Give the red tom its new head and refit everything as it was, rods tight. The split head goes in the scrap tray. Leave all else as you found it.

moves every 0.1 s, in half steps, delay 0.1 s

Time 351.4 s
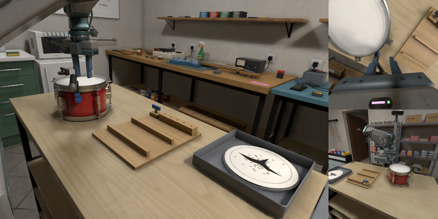C522 R424547436501600500599499489036e465475359

hold
R497500499
R500500500501500502500
hold
hold
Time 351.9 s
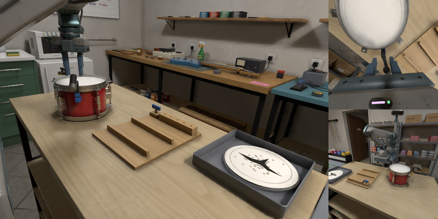C522 R418546435500600500600500507036e464475361

R500516500500486500500
R498530501500472500500
R500540500500476500500
R500542500500488500500
R500538500
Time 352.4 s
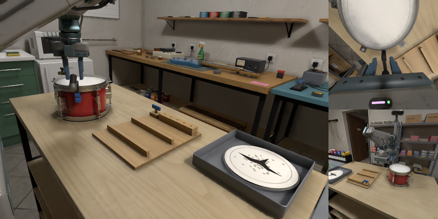C522 R418551435500600500598500520036e466478362

R500532500
R500518500500500500500
hold
hold
hold
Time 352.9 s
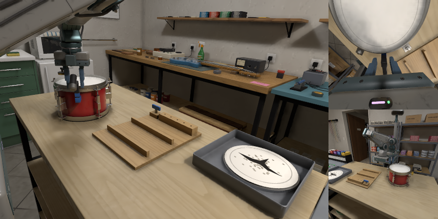C522 R418558435500600500597500522036e467481364

R500500500500500500464
hold
hold
hold
R497494499
R499482498e501500497
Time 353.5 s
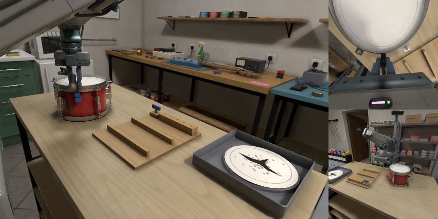C522 R418558435500600500597500522015e467481364

R499474498
R497472499
R498476501500518500500
R500480500500550500500
R500486500500578500500
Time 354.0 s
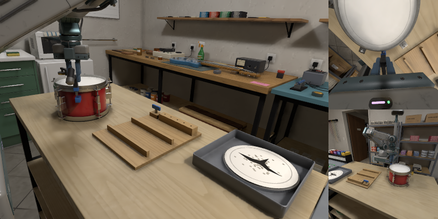C522 R418552435500600500599500512015e466479362

R500494500500598500500e472460493
R500498500500608500500
R502498499500612500500
R502498499500614500500e462456494
R500498500500614500500
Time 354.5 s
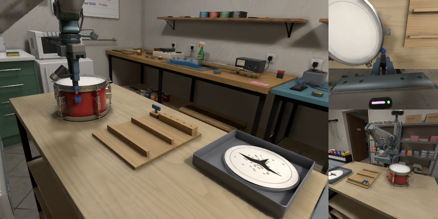C522 R418551435500600500567500426015e458467360

R500498500500612500500
R500498500500612500500
R499498498500612500500e457466498
R500498500500612500500
R502498499500612500500
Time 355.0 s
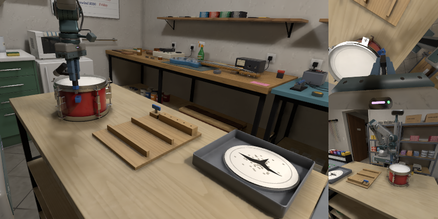C522 R418551435500600500468500405015e446456359

R500498500500614500500
R500498500501606502500
R500498500501592502500
R500498500500564500500e480490500
R500500500500530500500
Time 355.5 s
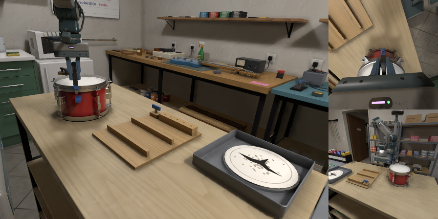C522 R418551435500600500404500471015e434449360

R502500499
hold
hold
hold
R502512499
R503524501
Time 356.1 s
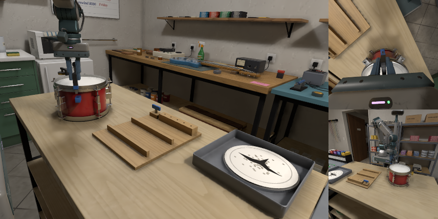C522 R418551435500600500402500478015e433449360

R503526501
R500522500
R499520498
R500522500
R500512500
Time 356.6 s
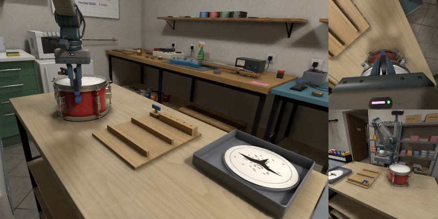C522 R419557435500600500403500478015e435451362

hold
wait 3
R498498501
R498496501
hold
hold
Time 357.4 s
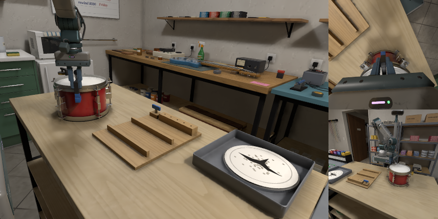C522 R419558435500600500403500478015e435451363

R500496500500500500521
hold
hold
R500500500
R500490500
R500470500
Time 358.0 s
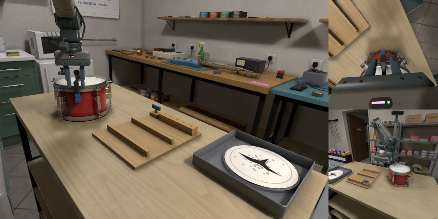C522 R418558435500600500403500478036e435451363

R499446498
R500428500
R495420509498498501500
R487422524498492501500e491494495
R470448549500482500500e502514528
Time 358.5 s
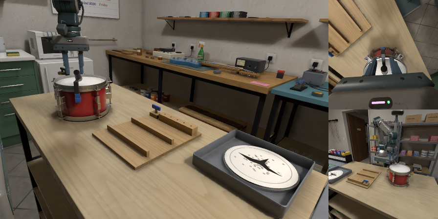C522 R418543436500600500403500477036e431447357

R452488580500472500500e509540571
R441516601500466500500e506560601
R438526607499464498500e496570608
R437524605500464500500
R438524604502462499500
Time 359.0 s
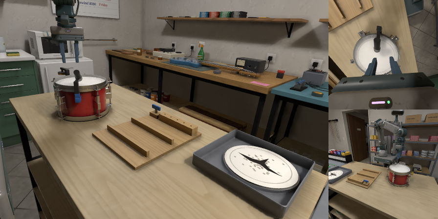C522 R406539457500600499412500453036e431458376

R441526601502464499500
R442524593502468499500
R454520577502474499500
R468514555502480499500
R482508533502488499500
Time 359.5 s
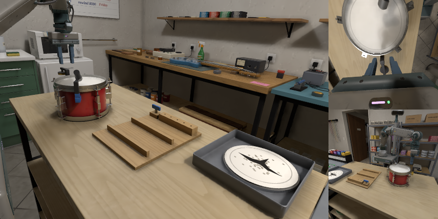C522 R390545482500600499430499429036e420478400

R493502514
hold
hold
hold
R500516500
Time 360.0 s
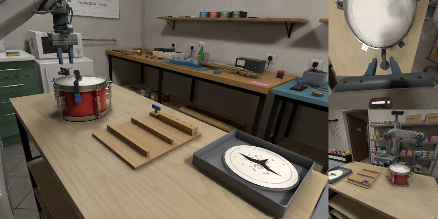C522 R388546486500600500434500425036e416482403

R497532499
R497542499
R499542498
R500538500
R500530500
